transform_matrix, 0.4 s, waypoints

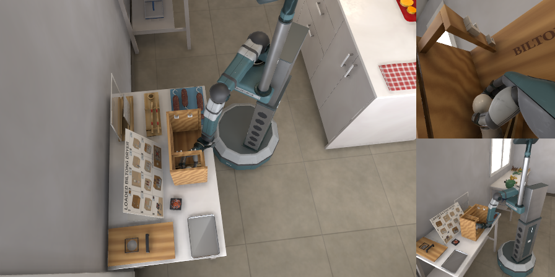R 115 665 858, -40 89 -22, 76 46 46, 35, tips 16 19 124, 21 69 126, 4 69 126. Base. Camera -190 1060 2426, 18 -36 -92, -89 -46 1
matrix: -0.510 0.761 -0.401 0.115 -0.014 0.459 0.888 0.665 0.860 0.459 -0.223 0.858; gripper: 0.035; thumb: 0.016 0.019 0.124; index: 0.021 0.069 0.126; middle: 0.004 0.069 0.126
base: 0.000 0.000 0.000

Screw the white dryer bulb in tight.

matrix: -0.561 0.733 -0.385 0.115 0.045 0.492 0.870 0.663 0.827 0.470 -0.309 0.859; gripper: 0.021; thumb: 0.016 0.020 0.124; index: 0.021 0.068 0.126
